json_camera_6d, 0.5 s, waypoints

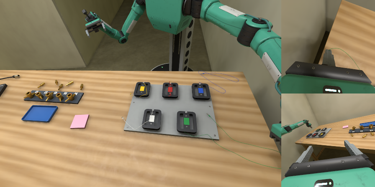R -307 -429 989, 37 76 -54, -90 43 -2, 110. L 466 205 437, 15 93 32, -99 12 12, 0. Camera 586, -13 -66 -74
{"right": {"position": [-0.307, -0.429, 0.989], "rotation": [-0.213, -0.495, -0.842, -0.904, 0.426, -0.022], "gripper": 0.110}, "left": {"position": [0.466, 0.205, 0.437], "rotation": [-0.071, 0.333, -0.940, -0.986, 0.121, 0.117], "gripper": 0.000}}

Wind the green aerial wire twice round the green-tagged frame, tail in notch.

{"right": {"position": [-0.307, -0.429, 0.989], "rotation": [-0.207, -0.496, -0.843, -0.903, 0.429, -0.031], "gripper": 0.110}, "left": {"position": [0.499, 0.232, 0.442], "rotation": [-0.050, 0.219, -0.975, -0.987, 0.140, 0.082], "gripper": 0.001}}
